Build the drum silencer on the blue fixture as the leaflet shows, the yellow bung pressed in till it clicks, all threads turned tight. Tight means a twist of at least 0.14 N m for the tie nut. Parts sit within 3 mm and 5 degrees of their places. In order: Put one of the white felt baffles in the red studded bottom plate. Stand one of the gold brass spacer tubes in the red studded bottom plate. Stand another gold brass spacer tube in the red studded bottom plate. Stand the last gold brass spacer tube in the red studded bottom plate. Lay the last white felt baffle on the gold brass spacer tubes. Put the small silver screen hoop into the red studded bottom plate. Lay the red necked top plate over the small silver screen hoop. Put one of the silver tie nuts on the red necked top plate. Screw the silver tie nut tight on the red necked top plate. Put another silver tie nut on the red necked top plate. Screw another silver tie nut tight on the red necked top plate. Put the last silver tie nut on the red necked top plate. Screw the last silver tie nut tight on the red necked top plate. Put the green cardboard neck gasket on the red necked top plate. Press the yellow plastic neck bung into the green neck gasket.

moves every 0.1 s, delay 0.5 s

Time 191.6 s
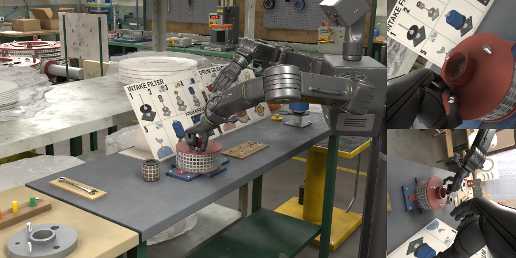C516 R526595700448584514473500404073t513497604i518582605m504581605r489582602l477582589e594572776 L501633635486598487569500428006t515473590i515447591m505462553r492464547l482465543e558561563

L500499500499459502500
hold
Lt501494496i501507497m500500501r500500501l500499501
Lt503485490i503516491m500500497r500500498l500500498
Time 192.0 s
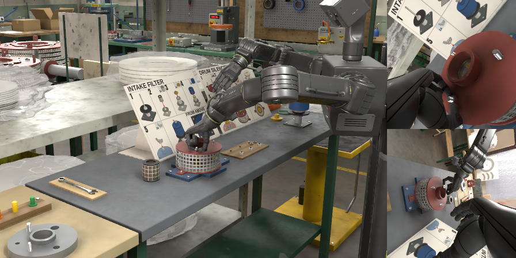C516 R526595700448584514473500404073t513497604i518582605m504581605r489582602l477582589e594572776 L502633635492598484587499450007t515474590i515446591m505462553r492464547l482465543e557562565

Lt504478483i505521485
Lt504478484i503519487m500500497r500500497l501500498
L501500501500500500500t504477484i502520487m500500497l501500498
L500500500500504500500r500500498
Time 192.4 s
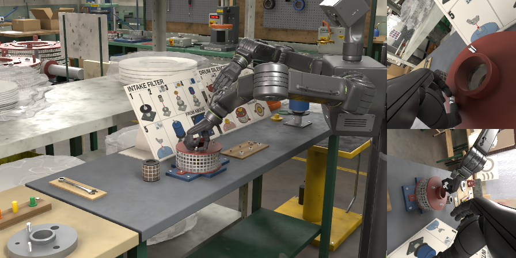C516 R526595700448584514473500404073t513497604i518582605m504581605r489582602l477582589e594572776 L502632635498598481600500491004t514471591i515446592m506463562r492466555l482468550e552562573

L500500500500512500500t505477483i504520485m500500497r500500498l500500498
L500500500500520500500r500500498l500500498
L501501501500525500500
L501501501500528500500m500500498r500500498l500499498
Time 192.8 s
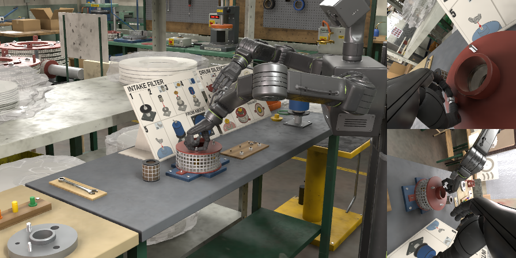C516 R526595700448584514473500404073t513497604i518582605m504581605r489582602l477582589e594572776 L502633635498598481600500492002t514470590i516449591m506463558r492466552l483467548e552562574

L501501501500529500500
L501500501500530500500e509500484
L501500501500530500500m500499499r500499499l500499499
L501500501500530500500
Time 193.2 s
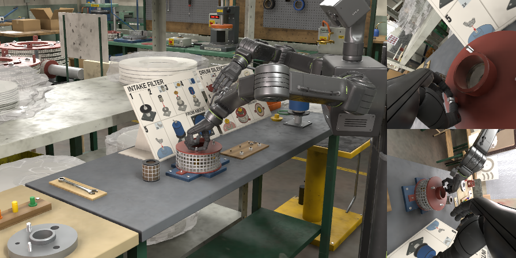C516 R526595700448584514473500404073t513497604i518582605m504581605r489582602l477582589e594572776 L502632635496598482598500481001t514470591i515449591m506463555r492467550l483467545e552562572

L501500501500530500500
L501500501500526501500e505497493
L502500501500518501500r499499499l500499500
hold
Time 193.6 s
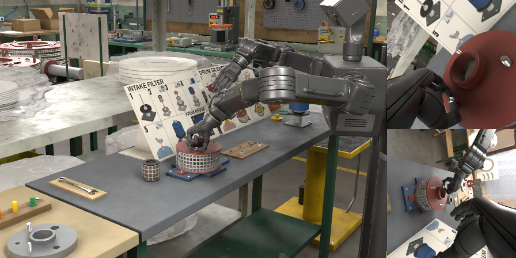C516 R526595699448584514473500404073t513497604i518582605m504581605r489582602l477582589e594572776 L502632635491598483588500453001t515470591i515449591m506463553r492467548l482466544e555563567

hold
hold
hold
hold
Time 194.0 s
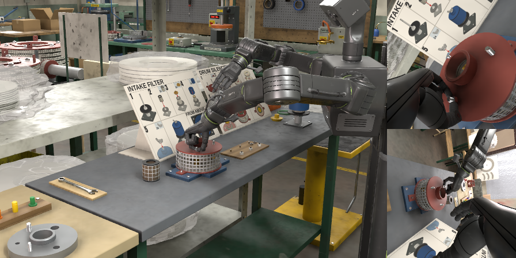C516 R526595700448584514473500404073t513497604i518582605m504581605r489582602l477582589e594572776 L502632635488598486573500432002t515470591i515449591m506462553r492466548l482466543e558562563

Lt502486492i503513492
L501500501t500499499i500502499
L501500501500501500500t500501500i500499500
Lt500502500i500498500
L501500500t500502500i500498500
Lt500503500i499497500
Lt500503500
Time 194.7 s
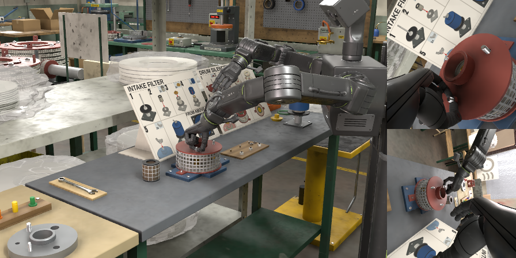C516 R526595700448584514473500404073t513497604i518582605m504581605r489582602l477582589e594572776 L502632635486598487567500426002t515470591i515449591m506462553r491465547l482465543e558561563

Li499497500
L501500500500493500500
L501500499500476500500i500498500
L501500500500460500500
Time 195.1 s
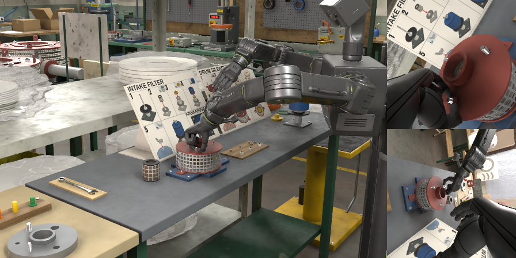C516 R526595700448584514473500404073t513497604i518582605m504581605r489582602l477582589e594572776 L502632635486598487567500426005t515472591i515447591m506462553r491465547l482465543e558561563

L500500500500449500500e485501525
L500500500500444501500m500501510r500501508l501502507
L500500500500442501500t500497499i500503500m500501509l501502506e480496543
L501500501499441501500t501492497i501507498m500500504r500500504l500501503e481484554
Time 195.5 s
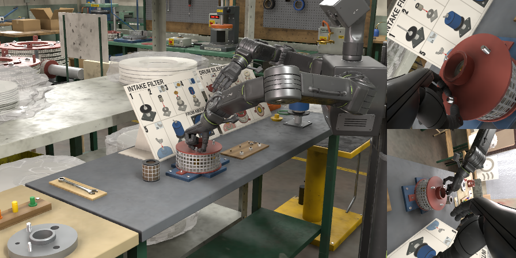C516 R526595700448584514473500404073t513497604i518582605m504581605r489582602l477582589e594572776 L502633635486598487569500428009t515475590i514444591m506462553r491465547l482465543e558561563

L502500501499441501500t501489495i501510496m500500497r500500498l500500498e485470564
L502499500499449501500t502485492i502512494m500500497e490468562
L501498500499465501500t504479488i504516491m500500497r500500498
L500498500499484501500t505479487i504516490m500500497r500500498l501499498
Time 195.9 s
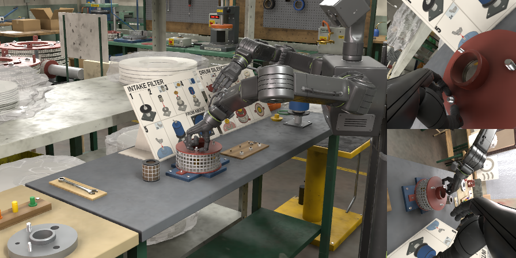C516 R526595700448584514473500404073t513497604i518582605m504581605r489582602l477582589e594572776 L502633635496598482595499470009t514475590i515444591m506464558r491466551l482466547e555562568

L500498500499503501500t506478486i504518489r500500498
L500498500499517500500t506477484i504520487m500500498r500499498l500500498
L500499500500524500500m500499498r500499498l500500498
L500499501500528500500t506477483r500499498
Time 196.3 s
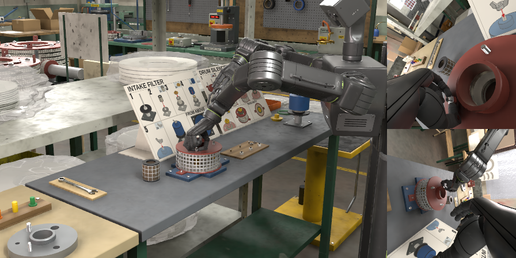C516 R526595700448584515473500404073t513497604i518582605m504581605r489582602l477582589e594572776 L503633635505598483598499522003t513471589i515449589m506464558r491466552l482467547e550556584

L500500501500529500500
L500500501500529500500e505512471
L500500501500530500500e505520468
L500500501500526500500
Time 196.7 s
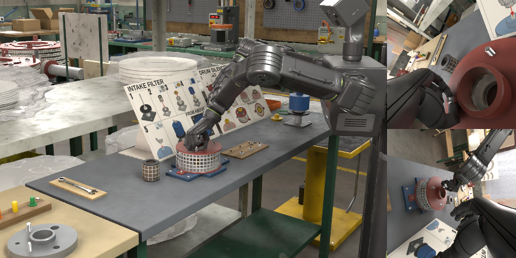C516 R526595700448584514473500404073t513497604i518582605m504581605r489582602l477582589e594572776 L503633635505598482596500527002t513470590i515449591m506463555r491465549l482466544e550553588

L500500502500518500500
hold
hold
Li505520484m500500499r500499499l500499500
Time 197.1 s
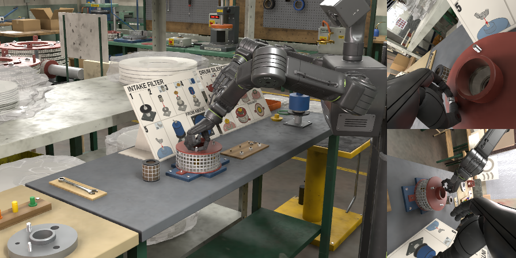C516 R526595699448584514473500404073t513497604i518582605m504581605r489582602l477582589e594572776 L502632635500598481600500498002t514470591i515449591m506462553r492465548l482466543e551553582

hold
hold
Lt501486491i503513492
Lt500499499i500502499
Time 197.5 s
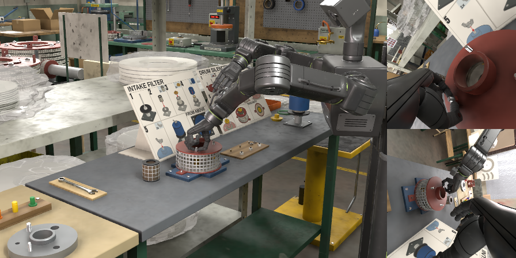C516 R526595699448584515473500404073t513497604i518582605m504581605r489582602l477582589e594572776 L502632634496598481598500481002t516471591i515449591m506462553r492465548l482466543e553557574

Lt500501500i500499500m500500501r500501500
L501500502t501502500i500498500
Li500497500
Lt501502500i500497500
Lt500504500i499495500
Lt500505500
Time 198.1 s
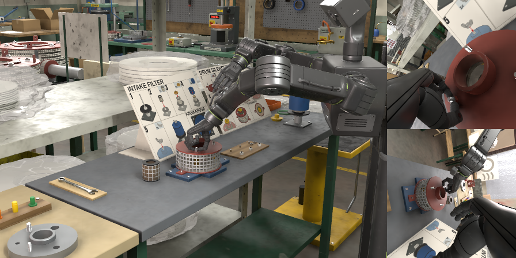C516 R526595699448584515473500404073t513497604i518582605m504581605r489582602l477582589e594572776 L502632635496598482598500480003t516471591i515449591m506462553r492464547l482465543e553557574

Lt500503500i499496500
Lt500501500
Lt500499500
L500498498i500500501
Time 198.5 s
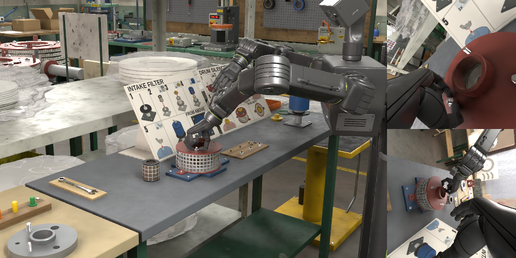C516 R526595700448584514473500404073t513497604i518582605m504581605r489582602l477582589e594572776 L502633635496598481598500479006t517473590i515446591m506462553r492465547l482465543e553557574

L500497498
Li500501501
Lt499501500i500502500m500501502r500500501l500501502
Lm500501505r500501503
Lt498501500i500502499m500500505l501502503
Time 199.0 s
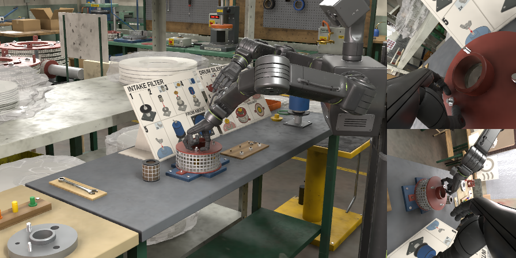C516 R526595700448584514473500404073t513497604i518582605m504581605r489582602l477582589e594572776 L502633635496598481598500479013t516477590i514441591m506462553r492465547l482465543e553557574

Li500501500m500500505r500501505l501501504
Lt499500500m500500504r500500504l500500503
L501496499r500500503l500500503
L501487499r500500502
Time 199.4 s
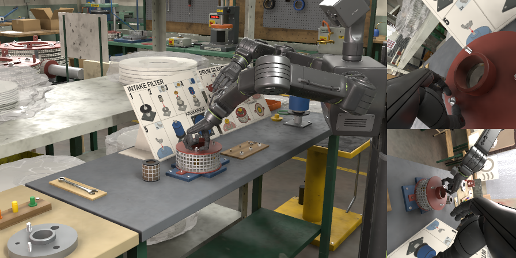C516 R526595700448584514473500404073t513497604i518582605m504581605r489582602l477582589e594572776 L502632635496598481598500479011t516476590i514442592m506463554r492465547l482465543e553557574

L503477501r500500502
L507467504500501500500l500500501
L516464512501503500500t500501500i500499500m500500501
L530467523502506500500
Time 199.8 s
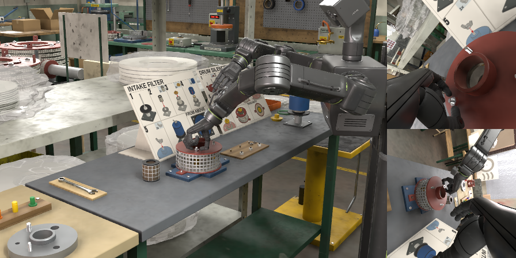C516 R526595700448584514473500404073t513497604i518582605m504581605r489582602l477582589e594572776 L502632635496598481598500479011t515477590i514444592m506463561r492466553l482467548e553557574

L543476534503508500500e503482509
L552489540503510499500
L557499543503511499500
L559506544504511498500
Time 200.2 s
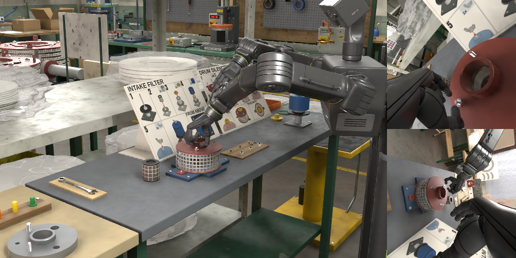C516 R526595700448584514473500404073t513497604i518582605m504581605r489582602l477582589e594572776 L502627635496598481598500479011t515477590i514444592m506463562r492466555l482467550e554554573

L558510546504512498500
L556512548504513498500e487502536
L552513551504513498500e486504541
L548514555505514498500e487507548
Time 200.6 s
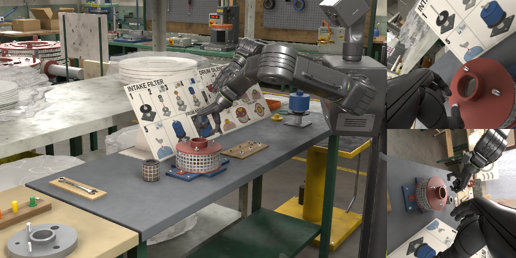C516 R526595700448584514473500404073t513497604i518582605m504581605r489582602l477582589e594572776 L512618644494599484596501472012t514478590i514443592m506463563r492466555l482467550e556549575

L543517558505514497500e487512552
L537519561504513497500e488516555
L532520563504512497500e491519559
L529521564504512497500e494522559
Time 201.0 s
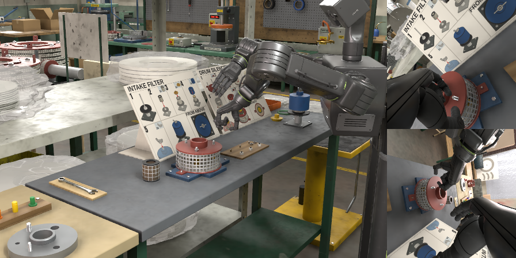C516 R526595700448584514473500404073t513497604i518582605m504581605r489582602l477582589e594572776 L530621658494599488592501461012t514478590i514443592m506463563r492466555l482467550e553549583

L527522565504511497500e497524558
L526523566504511497500e499533556
L525523564504510498500e499548550
L524522562503510498500e500562543
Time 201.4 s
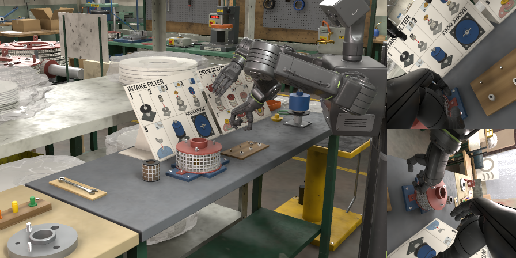C516 R526595700448584514473500404073t513497604i518582605m504581605r489582602l477582589e594572776 L543626675495600493585501448012t514478590i514443592m506463563r492466555l482467550e549551598

L522519554503508499500e502565535
L519516544503506499500e505559527
L514511530502504499500e506543520
L508507517e504528510
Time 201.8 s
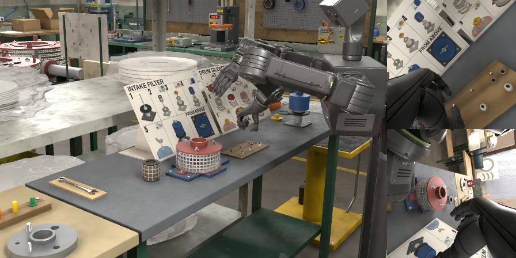C516 R526595700448584514473500404073t513497604i518582605m504581605r489582602l477582589e594572776 L551632695498600496579500438012t514478590i514443592m506463563r492466555l482467550e547558616

Le502514504
hold
L501500500
hold
